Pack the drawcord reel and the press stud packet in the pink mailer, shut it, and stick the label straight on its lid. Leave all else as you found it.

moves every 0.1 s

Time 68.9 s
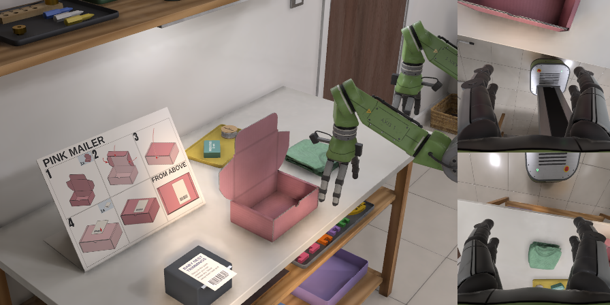C529 R635696658500600500451500413126t518426647i518574647m482574647r482426647e702661631 L577711589500600500549500587126t518574647i518426647m482426647r482574647e641669551

R501500500 L501499500
R500501504500497500500t500506500i500494500m500494500r500506500
R498504512500493501500t500512500i500489500m500489500r500511500
R495508524500486501500i500489500m500489500r500511500
R492512535500480501500t500509499i500489499m500489499r500511499e481509510
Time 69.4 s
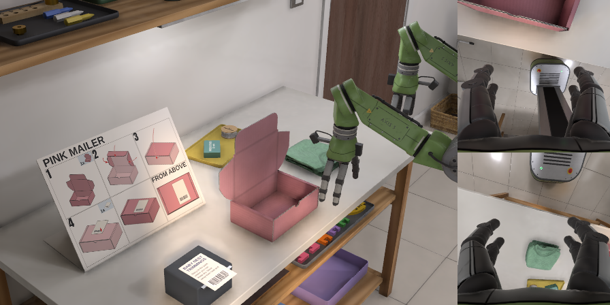C529 R634699665500600499463499407109t518438647i518563647m482563647r482437647e699662632 L577711589500600500549500587126t518574647i518426647m482426647r482574647e641669551

R490514543500476501500t500506500i500489500m500489500r500511500
R489515548500474502500t500506500i500489500m500489500r500511500
R489515550500472503500t500506500i500488500m500488500r500512500
R489516550500472503500t500506500i500491500m500491500r500509500 L501500499
R490516549501472502500t500507500i500496500m500496500r500504500
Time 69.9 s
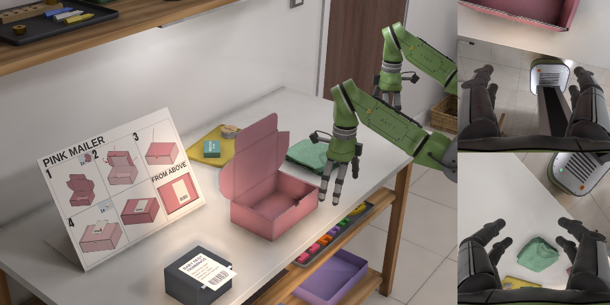C529 R628707690498600496509496401084t518447647i518547647m482547647r482453647e687665642 L577711589500600500549500587126t518574647i518426647m482426647r482574647e641670551

R489515549501472502500t500508500i500497500m500497500r500503500
R489515549501472503500t500501500i500494500m500494500r500506500
R489515549501472503500t500511500i500477497m500477497r500523497
R489516549501472503500t500501500i500499500m500499500r500501500
R489516549501472503500t500508500i500495500m500495500r500505500
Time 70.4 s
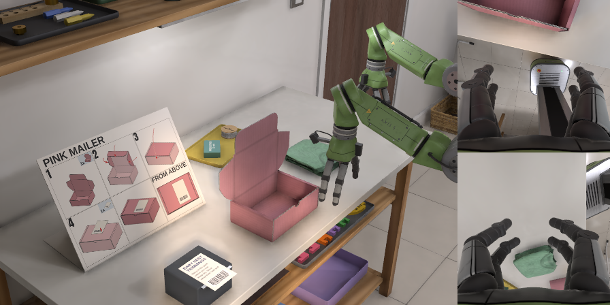C529 R622716715497600494556496417063t518456647i518535646m482535646r482465646e675663659 L577711589500600500549500587126t518574647i518426647m482426647r482574647e641670551

R489516549501472503500t500498500i500512501m500512501r500488501
R488515549501472503500
R489514548501473503500
R489514545501474502500
R491511537502478502500
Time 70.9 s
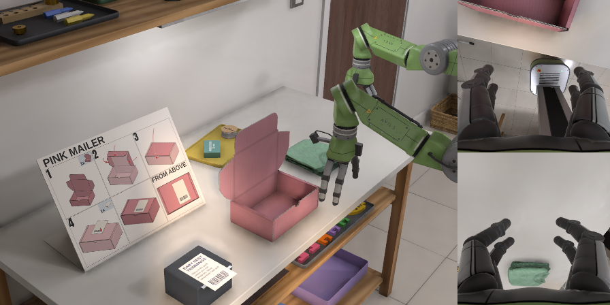C529 R616724739498600490588497452073t518455647i518545647m482545647r482455647e664655680 L577711589500600500549500587126t518574647i518426647m482426647r482574647e641670551

R493508528502484502500
R497504516502491502500
hold
R500499499501499501500
R500499499
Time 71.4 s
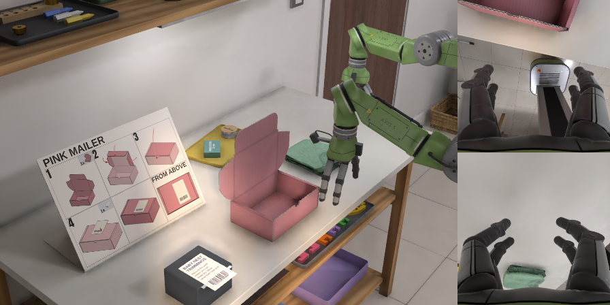C529 R614726745497600491593500463074t518455647i518545647m482545647r482455647e660651687 L577711589500600500549500587126t518574647i518426647m482426647r482574647e641670551

hold
hold
B503501503
B509504509
B519508518
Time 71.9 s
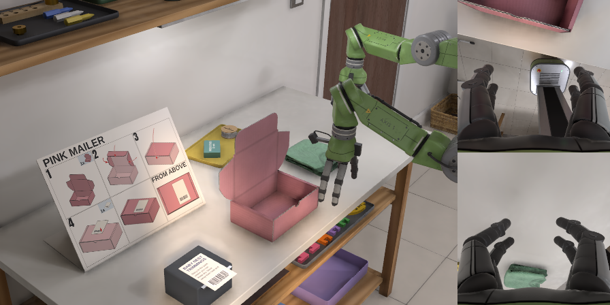C529 R610726744496600491593500464074t518455647i518545647m482545647r482455647e657651687 L576711588500600500548500588126t518574647i518426647m482426647r482574647e640670551

B529513527
B538517536
B544520543
B550523548
B553524552
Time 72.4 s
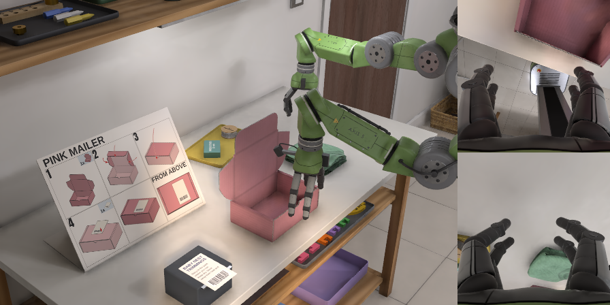C529 R563726732498600491598500478074t518455647i518545647m482545647r482455647e622651683 L551711572500600500535500594126t518574647i518426647m482426647r482574647e623670546

B554525553
B554525553
B552525551
B548522547
B542519541
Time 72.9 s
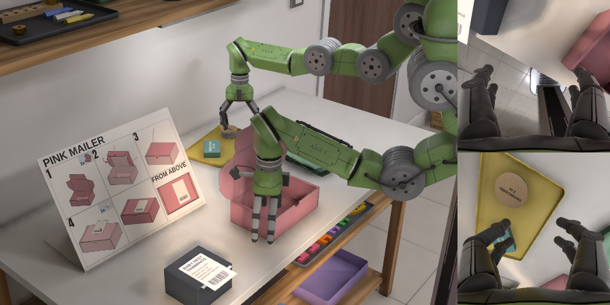C529 R509726708500600491600500496074t518455647i518545647m482545647r482455647e575651670 L525712548500600500518500598126t518574647i518426647m482426647r482574647e601670535

B535516534
B527512526
B517507517
B508503508
hold
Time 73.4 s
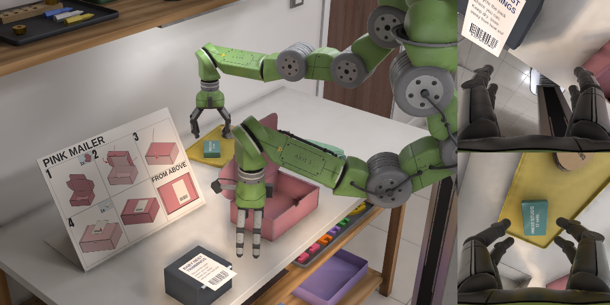C529 R489726696501600491600500503074t518455647i518545647m482545647r482455647e555651661 L517711538500600500511500599126t518574647i518426647m482426647r482574647e592670529

hold
hold
hold
hold
hold
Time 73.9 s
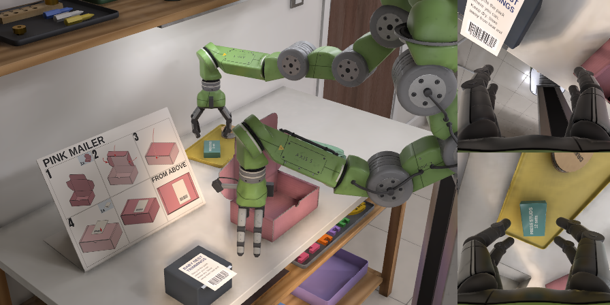C529 R490726696500600491600500502074t518455647i518545647m482545647r482455647e555651661 L517711538500600500511500599126t518574647i518426647m482426647r482574647e591670529

hold
hold
hold
hold
R501507498t500505500i500495500m500495500r500505500
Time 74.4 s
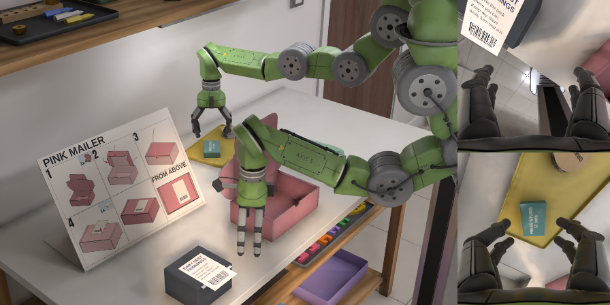C529 R490726696500600491600500502074t518455647i518545647m482545647r482455647e555651661 L518711538500600500511500599126t518574647i518426647m482426647r482574647e591670529

R502515497
R502521496i500495500m500495500r500505500
R501522498t500505500i500495500m500495500r500505500
R501521499t500505500i500495500m500495500r500505500
R502517499t500505500i500495500m500495500r500505500
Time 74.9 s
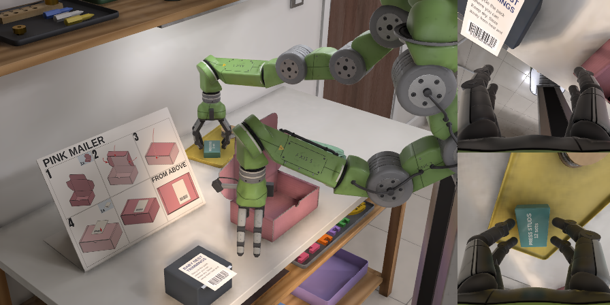C529 R490737695501600491600500503058t518463647i518537647m482537647r482463647e554654662 L518711538500600500511500599126t518574647i518426647m482426647r482574647e591670529

R501509499t500505500i500495500m500495500r500505500
R501503499t500505500i500495500m500495500r500505500
Rt500505500i500495500m500495500r500505500
Rt500502500i500498500m500498500r500502500
R501499499501500500500t500508498i500489498m500489498r500511498
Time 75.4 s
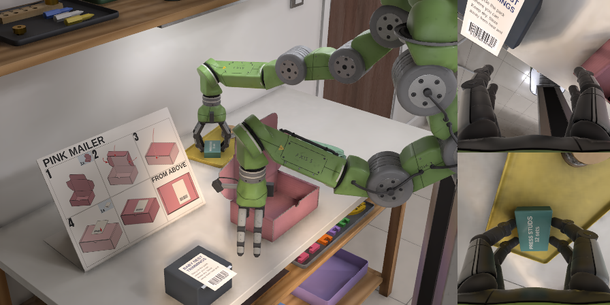C529 R490739695500600491600500502052t518466647i518535647m482534647r482466647e553655662 L518711538500600500511500599126t518574647i518426647m482426647r482574647e591670529

R501498499t500515496i500479495m500479495r500521495
R501492499t500519494i500473492m500473492r500527492
R501484499t500518495
R501475499
R502470499r500524493
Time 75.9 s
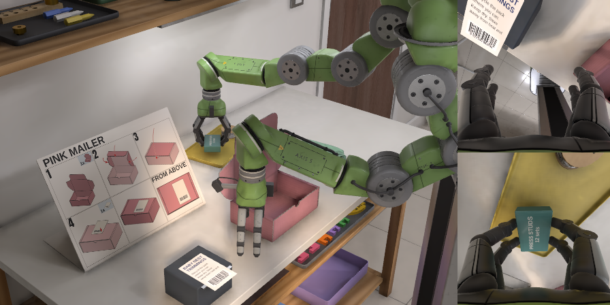C529 R490732695500600492600500502048t518469646i518533646m482533646r482468646e555654661 L518711538500600500511500599126t518574647i518426647m482426647r482574647e591670529

R501472499
R501480499
R501489499
hold
hold
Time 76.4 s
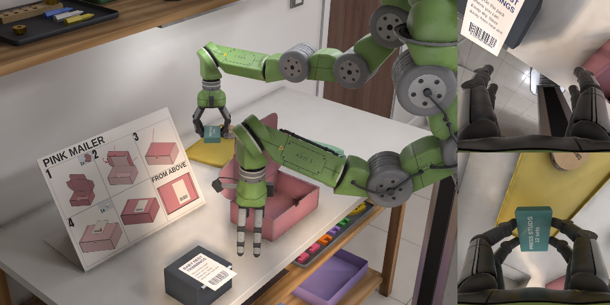C529 R490725695500600492600500502048t518469646i518533646m482532646r482468646e556652660 L518711538500600500511500599126t518574647i518426647m482426647r482574647e591670529

hold
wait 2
R502498498
R502497498
hold
hold
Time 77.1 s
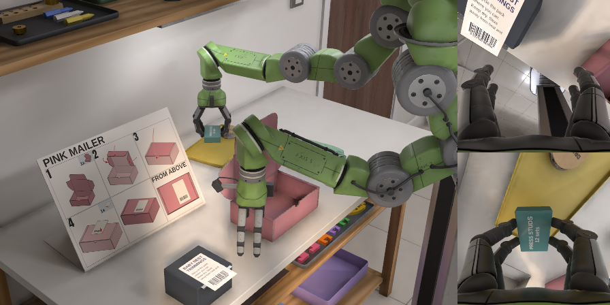C529 R491725695500600492600500502048t518469646i518533646m482532646r482468646e556652660 L518711538500600500511500599126t518574647i518426647m482426647r482574647e591670529

hold
hold
Re500507500 Le499499500
hold
hold
R503491493500502504500
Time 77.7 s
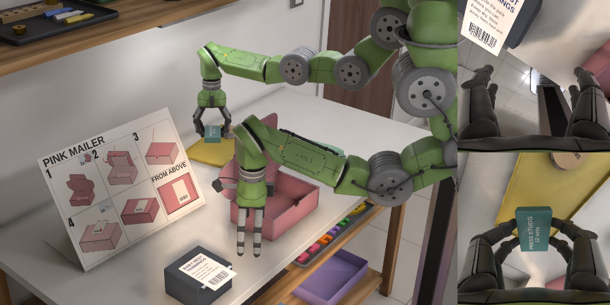C529 R491725695500600492600500502048t518469646i518533646m482532646r482468646e556654660 L518711538500600500511500599126t518574647i518426647m482426647r482574647e591669529

R506484485501504509500
R511474475502507514500
R515465467502509518500
R517460462501509519500
R518459461500509519500
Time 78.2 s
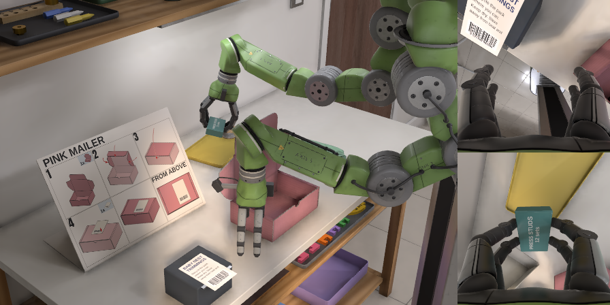C529 R495711683474597496596525491048t518469646i518533646m482532646r482468646e576666647 L518711538500600500511500599126t518574647i518426647m482426647r482574647e591669529

R518459462500509518500
R518460462499509517500
R518460462498509515500
R518460462497508514500
R519460461497508513500
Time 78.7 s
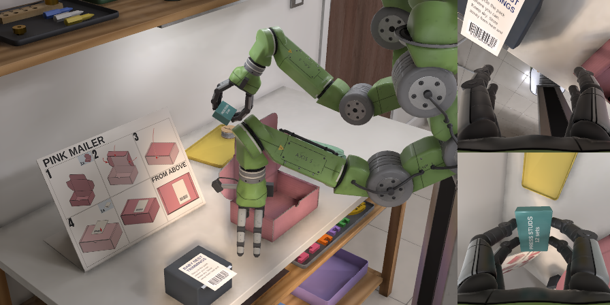C529 R503690664447585502582552476048t518469646i518533646m482532646r482468646e597673633 L518711538500600500511500599126t518574647i518426647m482426647r482574647e591669529

R520461461497507512500
R521463460497507511500
R521464460496507509500
R522466459495507507500
R523468457495506506500
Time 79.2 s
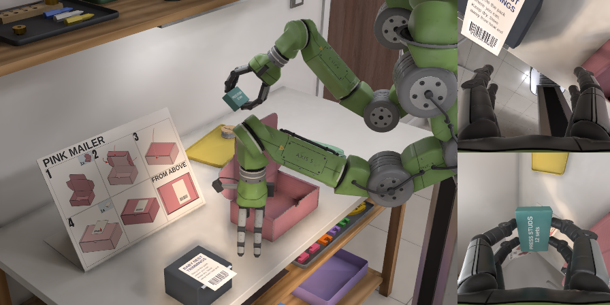C529 R511673648434575507569564465048t518469646i518533646m482532646r482468646e610674626 L518711538500600500511500599126t518574647i518426647m482426647r482574647e591669529

R500503499499499499500
hold
L501500500
hold
hold
